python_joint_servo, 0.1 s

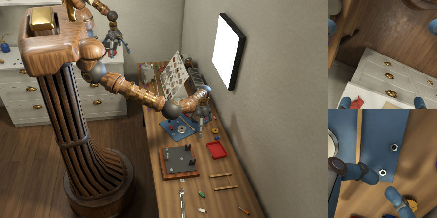R joints 40 71 -101 77 73 -76 64, 753 -244 870, -1 0 -100, 92 -39 -1, 21, tips 0 -21 163, 146 0 158, 0 20 163, -146 0 157. L joints 107 124 -111 139 100 -52 83, 330 529 1126, 0 0 -100, -49 -87 0, 195, tips 0 110 179, 110 0 179, 0 -110 179, -110 0 179. Torso joints 447. Base. Camera 18 -1461 2166, 27 72 -64, 94 -33 2
right.servo_j([0.695, 1.231, -1.758, 1.346, 1.280, -1.330, 1.120])
right.gripper.move(0.021)
right.move_thumb(0.000, -0.021, 0.163)
right.move_index(0.146, 0.000, 0.158)
right.move_middle(0.000, 0.020, 0.163)
right.move_ring(-0.146, 0.000, 0.157)
left.servo_j([1.868, 2.159, -1.943, 2.431, 1.743, -0.901, 1.452])
left.gripper.move(0.195)
left.move_thumb(0.000, 0.110, 0.179)
left.move_index(0.110, 0.000, 0.179)
left.move_middle(0.000, -0.110, 0.179)
left.move_ring(-0.110, 0.000, 0.179)
torso.move(0.447)
base.move(0.000, 0.000, 0.000)

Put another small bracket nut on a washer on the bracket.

right.servo_j([0.694, 1.220, -1.777, 1.334, 1.266, -1.300, 1.120])
right.move_index(0.145, 0.000, 0.158)
right.move_middle(0.000, 0.021, 0.163)
left.servo_j([1.867, 2.157, -1.946, 2.430, 1.741, -0.901, 1.452])
torso.move(0.448)
